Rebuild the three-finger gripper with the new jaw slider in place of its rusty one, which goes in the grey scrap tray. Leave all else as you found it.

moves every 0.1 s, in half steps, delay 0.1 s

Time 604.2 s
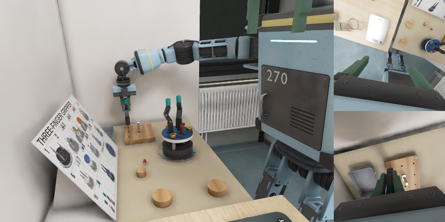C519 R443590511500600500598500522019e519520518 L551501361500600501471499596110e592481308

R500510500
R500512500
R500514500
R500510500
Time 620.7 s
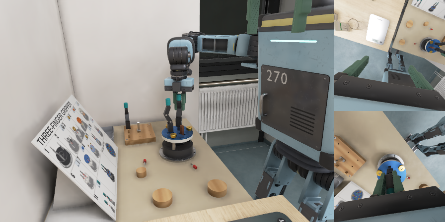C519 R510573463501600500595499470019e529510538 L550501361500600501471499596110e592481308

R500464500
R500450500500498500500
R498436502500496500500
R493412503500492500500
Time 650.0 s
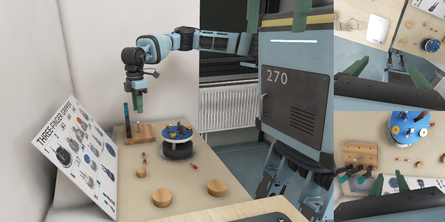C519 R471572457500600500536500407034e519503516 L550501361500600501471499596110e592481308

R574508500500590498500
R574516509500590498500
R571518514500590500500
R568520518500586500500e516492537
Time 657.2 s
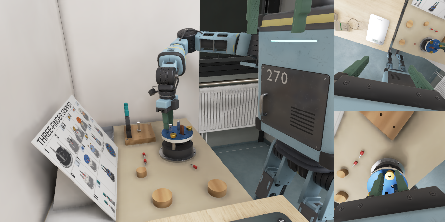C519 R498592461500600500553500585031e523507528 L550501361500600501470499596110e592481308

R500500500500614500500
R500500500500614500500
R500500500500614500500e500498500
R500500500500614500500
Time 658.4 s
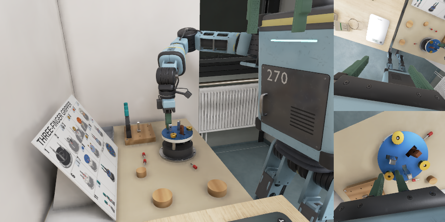C519 R497592461500600500502500400031e524506528 L551500361500600501471499596110e592481308

R500500500500614500500
R500498500500612500500
R500500500500614500500e498498498
R500500500500614500500
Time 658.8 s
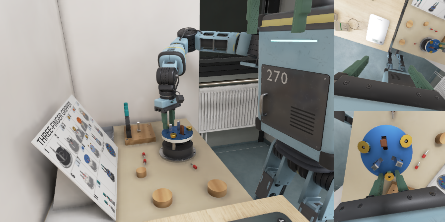C519 R498592461500600500419500441031e523506527 L551501361500600501471499596110e592481308

R500500500500610498487
R500500500500546498500
R500500500500456500500e500496498
R500500500500402500500
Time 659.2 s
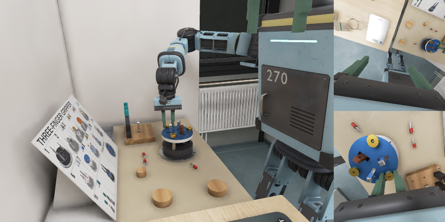C519 R498592461500600500401500486024e523506527 L551501361500600501471499596110e592481308

R500500500500386500500
R500500500500386500500e500500500
R500500500500386500500
R500500500500386500500
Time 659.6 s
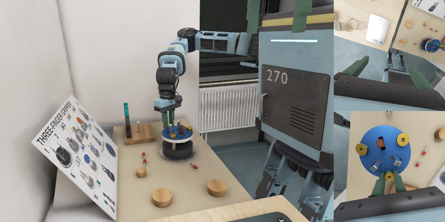C519 R498592461500600500443500418024e523506527 L551501361500600501471499596110e592481308

R498500500500386500500e500500500
R498500500500386500500
R498500500500386500500
R498500498500386500500e500498502
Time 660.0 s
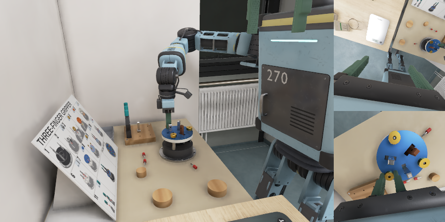C519 R498592462500600500514500401024e523506528 L551501361500600501471499596110e592481308

R498500498500386500500
R498500498500386500500
R498500498498386500500e502500502
R498500498498386500500
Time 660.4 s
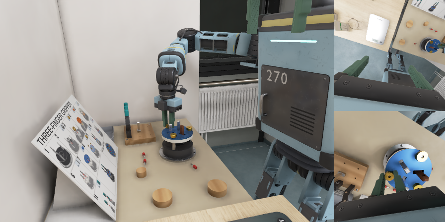C519 R498592462500600500589500455024e523507528 L551501361500600501471499596110e592481308

R500500498500384500500
R500500498500386500500e500500500
R500500498498386500500
R500500498498386500500
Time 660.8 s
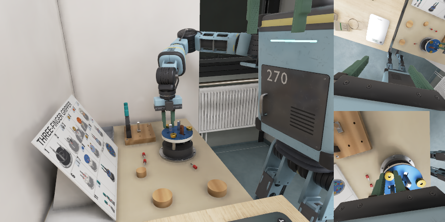C519 R498592462500600500592500538024e524507528 L550501361500600501471499596110e592481308

R500500498500386500500e500498500
R500500498500386500500
R500500498500386500500
R500500498500386500500e500500500
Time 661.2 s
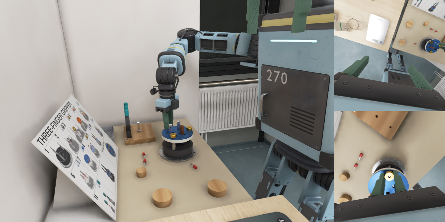C519 R498592462500600500542500591024e524507528 L550501361500600501471499596110e592481308

R500500498500386500500
R500500498500386500500
R500500498500386500500e500498500
R500500500500386500500
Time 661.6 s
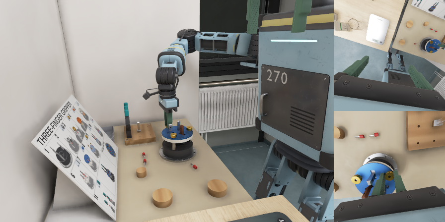C519 R498592461500600500449500586024e523507528 L550501361500600501471499596110e592481308

R500500500500430500515
R500500500500518500508
R500500500500586500500e500496500
R500500500500610500500
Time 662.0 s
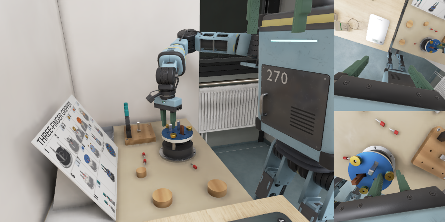C519 R498592461500600500426500567038e524507528 L551501361500600501470499596110e592481308

R500500500500614500500
R500500500500614500500e500498500
R500500500500616500500
R500498500500614500500
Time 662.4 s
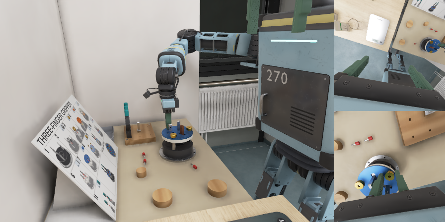C519 R498592461500600500511500599032e523507528 L551501361500600501471499596110e592481308

R500500500500614500500e502496502
R500500500498614500500
R500500500500614500500
R502502500500614500500e500496498
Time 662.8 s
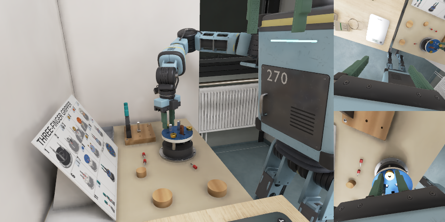C519 R498592461500600499582500557032e524507528 L551501361500600501471499596110e592481308

R500500500500614500500
R500498500500612500500
R500502500500614500500
R500500500500614500500e498496498
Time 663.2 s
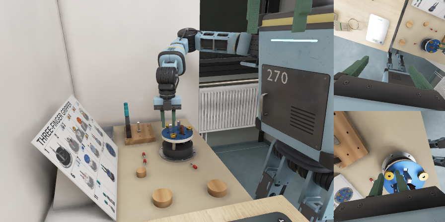C519 R498592461500600500597500475032e524507528 L551501361500600501471499596110e592481308

R500500500500614500500
R500500500500612500500
R500500500500614500500e498496498
R500500502500614500500
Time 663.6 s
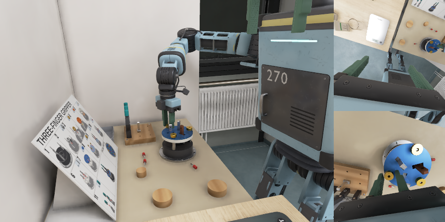C519 R498592461500600500554500416032e524507528 L551501361500600501470499596110e592481308

R500500500500614500500
R500500500500614500500e500498498
R500500500500614500500
R500500500500612500500
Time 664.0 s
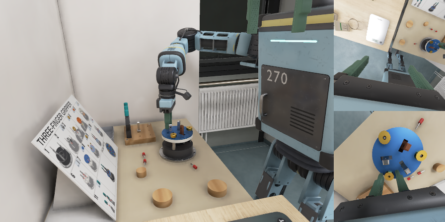C519 R498592462500600500462500408032e524506528 L551500361500600501471499596110e592481308

R500502500500614498500e498498498
R500500500500614500500
R500498500500614500500
R500500500500602500500e500496498
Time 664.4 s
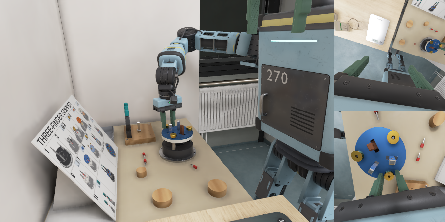C519 R498592461500600500405500467032e523506527 L550501361500600501470499596110e592481308

R500500500500562500500
R500500498500522500500
hold
R500500500
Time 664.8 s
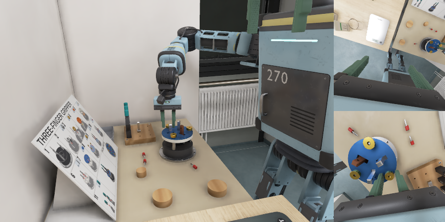C519 R498592461500600500400500506032e523505527 L551501361500600501471499596110e592481308

hold
hold
R500498500
hold
hold
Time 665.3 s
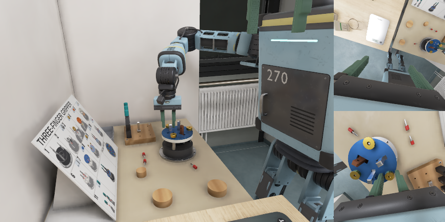C519 R498592461500600500400500506032e523505527 L551501361500600501471499596110e592481308

R500500500500492500487
R500500502500452500500
R500500500500410500500
R500500500500390500500
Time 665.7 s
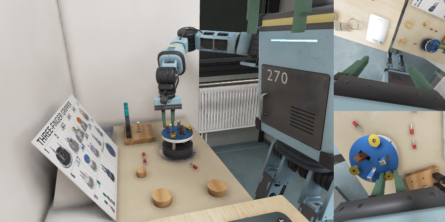C519 R498592461500600500402500482024e523505527 L551501361500600501471499596110e592481308

R500500500500386500494e500498500
R500500502500386500500
R500500500500386500500
R500500500500386500500e500498502
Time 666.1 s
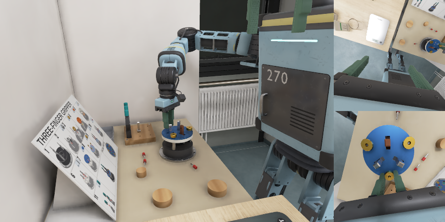C519 R498592461500600500458500409024e524506528 L551501361500600501471499596110e592481308

R500500500500386500500
R500500500500386500500
R498500500500386500500
R498500500500386500500e500498500
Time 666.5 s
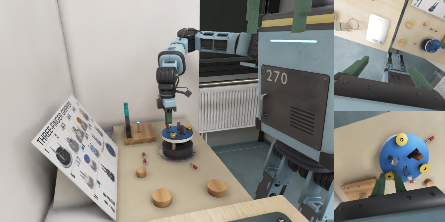C519 R498592462500600500531500405024e523506528 L550501361500600501471499596110e592481308

R498500500500386502500
R500500500500386502500
R500500498500386500500e502498500
R500500498500386500500
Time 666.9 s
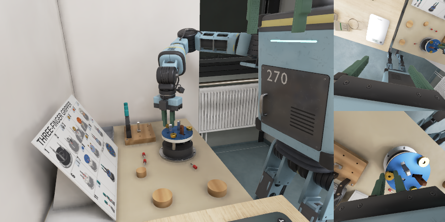C519 R498592462500600500596500471024e524506528 L550501361500600501471499596110e592481308

R500500498500386500500
R500498498500386500500e500500502
R500498498500386500500
R500498498500384500500
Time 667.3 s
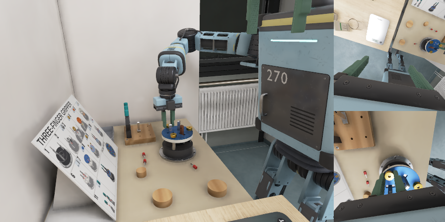C519 R498592462500600500585500553024e524507528 L550501361500600501470499596110e592481308

R500498498500384500500e500498500
R502498498500386500500
R502498498500386500500
R502498498500386498500e500500500
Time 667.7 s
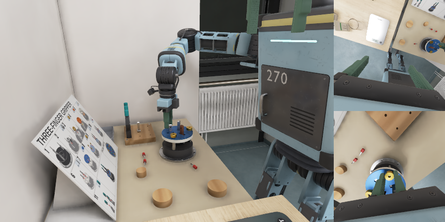C519 R497592462500600500526500597024e524507528 L550501361500600501471499596110e592481308

R502498500500386498500
R502498500500386500500
R502498500500386500500e500498500
R502498500500388500515
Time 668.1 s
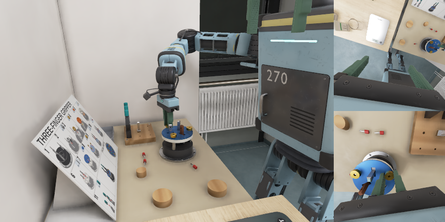C519 R498592461500600500435500576024e524507528 L550501361500600501471499596110e592481308

R502498500500454500507
R502498500500546500500
R500500500500600500500e498496498
R500502500500612498500
